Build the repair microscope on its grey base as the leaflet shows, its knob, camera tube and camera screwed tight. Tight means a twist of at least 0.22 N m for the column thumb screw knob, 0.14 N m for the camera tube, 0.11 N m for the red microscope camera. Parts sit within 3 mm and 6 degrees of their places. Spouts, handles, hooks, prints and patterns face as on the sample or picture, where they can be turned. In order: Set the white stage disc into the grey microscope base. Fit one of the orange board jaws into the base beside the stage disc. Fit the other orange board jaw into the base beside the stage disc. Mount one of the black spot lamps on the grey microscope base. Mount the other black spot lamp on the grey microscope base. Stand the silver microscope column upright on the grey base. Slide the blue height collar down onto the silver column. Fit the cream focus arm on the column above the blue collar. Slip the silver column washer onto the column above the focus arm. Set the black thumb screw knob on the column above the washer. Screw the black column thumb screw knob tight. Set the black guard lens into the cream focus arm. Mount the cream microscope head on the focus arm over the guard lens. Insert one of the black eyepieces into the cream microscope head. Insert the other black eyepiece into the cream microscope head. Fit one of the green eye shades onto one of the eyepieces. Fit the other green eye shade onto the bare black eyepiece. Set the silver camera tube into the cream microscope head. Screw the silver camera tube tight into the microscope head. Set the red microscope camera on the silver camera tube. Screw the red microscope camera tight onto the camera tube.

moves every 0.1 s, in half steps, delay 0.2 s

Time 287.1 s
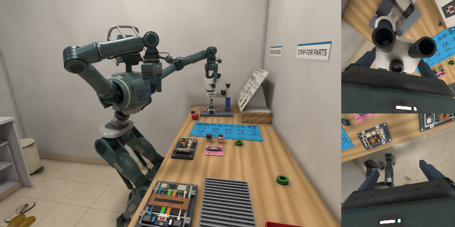C517 R484543461500600500470500405110e410504448 L574555624500600500534500406102e517523661

B491505516
hold
hold
hold
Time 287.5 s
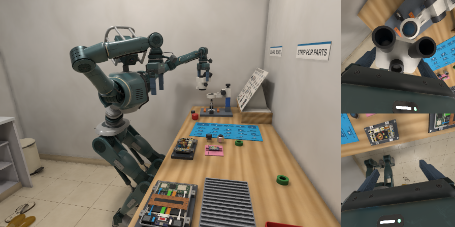C517 R487543471500600500477500403110e414504453 L564555640500600500541500409102e502523674

hold
hold
hold
hold
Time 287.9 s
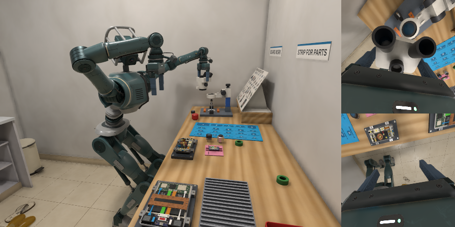C517 R487543470500600500477500403110e414504453 L564555639500600500541500409102e502523674

L502494500500486500500
L504494499500472500500
L506496499500464500500
L508496498500462498500
L508496498500462498500
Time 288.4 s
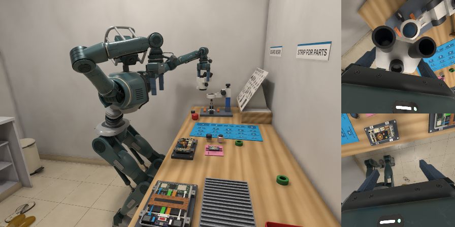C517 R487543470500600500477500403110e414504453 L565555640500600500550500413102e502523674

L508496498500462500500
L506496499500462500500
L506496499502462500500
L506496501502462498500
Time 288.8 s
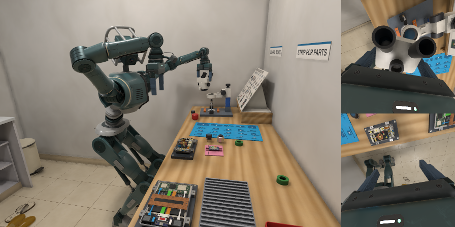C517 R487543470500600500477500403110e414504453 L567555639501600499572499431102e503523673

L508496498500462498500
L508496498498462498500
L508496498500464500500e502492491
L508494498500462500500e500490492
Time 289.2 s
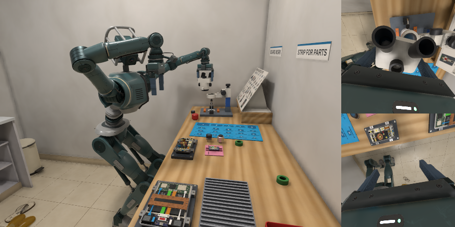C517 R487543470500600500477500403110e414504453 L569556639501600500589499454102e504523672

L508494498500462498500e501492494
L506494499500462498500e503496493
L506494501500462500500
L508494498500462500500
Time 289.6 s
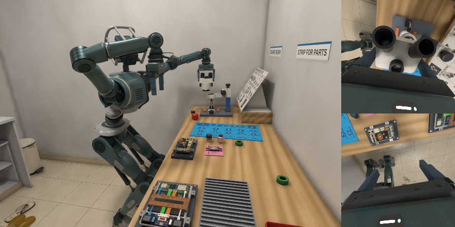C517 R487543470500600500477500403110e414504453 L570557639502600499598498480102e504522671

L508496498500462500500
L508496498500462498500
L506496499500462498500
L506496499500462500500
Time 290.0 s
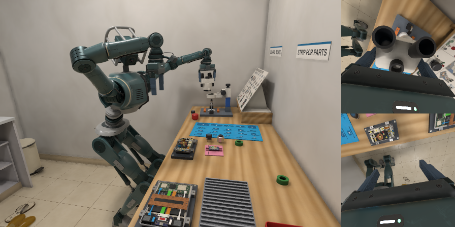C517 R487543470500600500477500403110e414504453 L572557639502600500600498508102e505522669

L508496498500462500500
L508496498498462500500
L506494501498464498500e501492496
L506494501500464498500
